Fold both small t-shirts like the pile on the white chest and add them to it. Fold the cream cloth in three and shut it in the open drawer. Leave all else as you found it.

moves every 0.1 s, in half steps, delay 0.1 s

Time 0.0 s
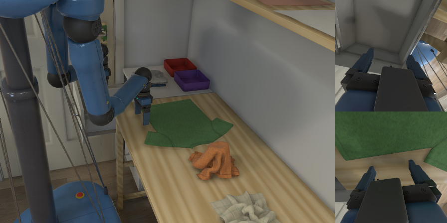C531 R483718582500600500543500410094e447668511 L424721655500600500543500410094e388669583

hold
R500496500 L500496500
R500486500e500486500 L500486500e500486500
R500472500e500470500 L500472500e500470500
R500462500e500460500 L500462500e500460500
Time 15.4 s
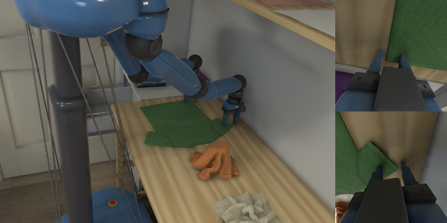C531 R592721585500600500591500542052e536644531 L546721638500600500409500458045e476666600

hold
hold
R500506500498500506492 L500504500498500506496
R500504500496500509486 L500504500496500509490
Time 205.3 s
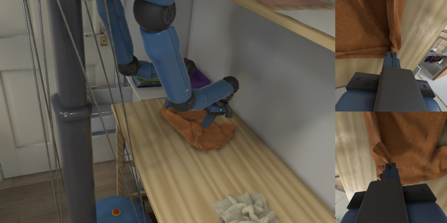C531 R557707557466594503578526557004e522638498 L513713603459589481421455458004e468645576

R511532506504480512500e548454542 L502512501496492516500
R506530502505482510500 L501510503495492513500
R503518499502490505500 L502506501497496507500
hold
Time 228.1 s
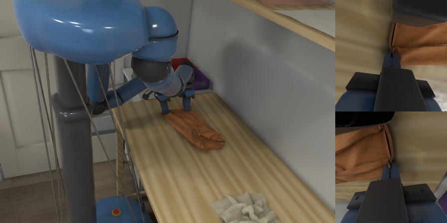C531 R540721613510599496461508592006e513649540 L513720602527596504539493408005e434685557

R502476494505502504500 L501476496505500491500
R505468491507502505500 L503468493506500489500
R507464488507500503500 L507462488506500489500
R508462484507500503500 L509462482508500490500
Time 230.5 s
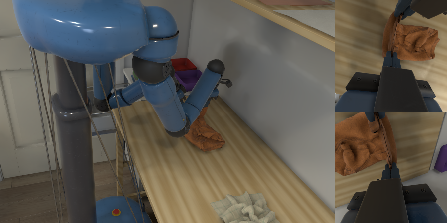C531 R557694583494596529466471589006e520674507 L530694571539588526544507410005e442686566

R508498507 L508500507 B494499500
R510498508 L510498508 B493499500
R512498509502500501500 L512498509 B492498500
R517498513 L515498512 B490498500
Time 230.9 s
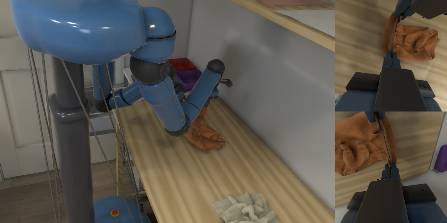C531 R556694583494595529466471589006e519673507 L530694572539588526544507410005e441687565

R520500514 L518500513 B488498500
R520500516 L518500515 B488497500
R520498516 L520498516 B487497500
R521498517 L523498517 B486497500
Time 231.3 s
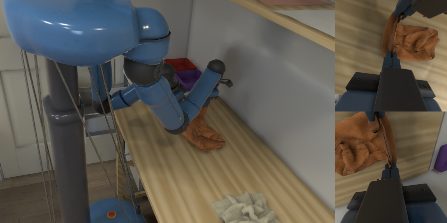C531 R557694584493595529466470589006e518670507 L530694572539588526544507410005e441687561

R523498517 L523500517 B485497500
R523500519 L523500517 B485497500
R524498520 L523498519 B485497500
R525498518 L524498520 B485496500
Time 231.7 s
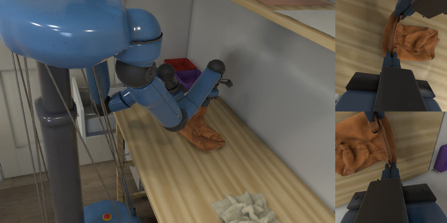C531 R556694583493595529466470589006e516666506 L530694572539588526544507410005e441686557

R525500518 L524500520 B485496500
R523500517 L523500517 B485497500
R521498517 L521498517 B486497500
R519498518 L520498516 B487497500
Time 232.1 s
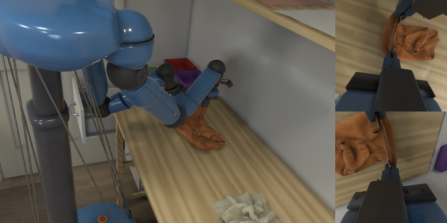C531 R557694583493595529466470589006e515662505 L530694572539588526544507410005e441686553

R520500516 L520500516 B488498500
R520500514 L518500513 B489498500
R515500512 L515498512 B490498500
R513498511 L513500511 B492498501
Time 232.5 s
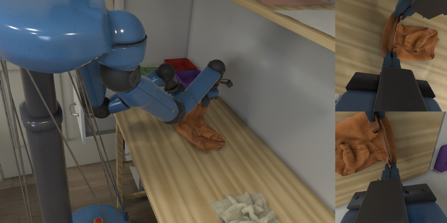C531 R557694583493595529466470589006e513658505 L530694572539588526544507410005e441685550

R510498508 L510500508 B493499500
R509498505 L509500505 B495499500
R505500504 L505500504 B497499500
hold
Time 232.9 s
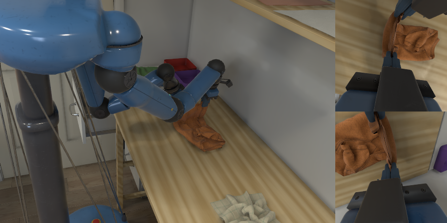C531 R556694583494595529466470589006e512655504 L530694572539588526544507410005e440685549

R502502501
hold
L500500500
hold
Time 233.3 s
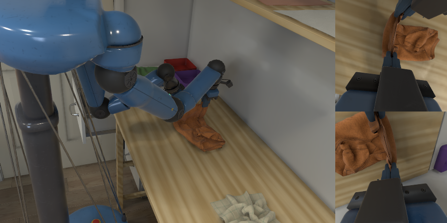C531 R557694583493595529466470589006e512655504 L530694572539588526544507410005e440685549

hold
R513496473506500502500 L513498473503498503500
R526494448513502505500 L527498446506496507500
R533500442516502508500 L534500438508496507500
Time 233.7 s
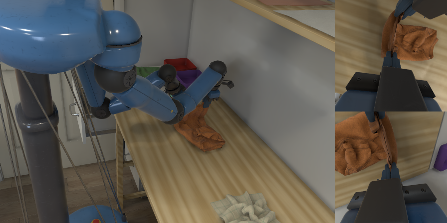C531 R558694580493594532466467588006e513656502 L532694568537589528545509411005e442685548

R532506444516500508490 L533504442505496508500
R528510449514500508500 L529510447505496508500
R526514454514502508500 L527514450505496510500
R525518458514502508500 L525518456504496512500
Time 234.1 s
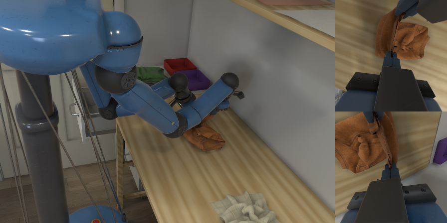C531 R565695567488589543469455584006e515663491 L539696555530589533547517413005e451682544

R521522461514500508500 L522522459504496512500
R520524465517500506500 L521526463504496512500
R517528468517502506500 L517528468503496514500
R514530475514502508500 L514528473503496514500
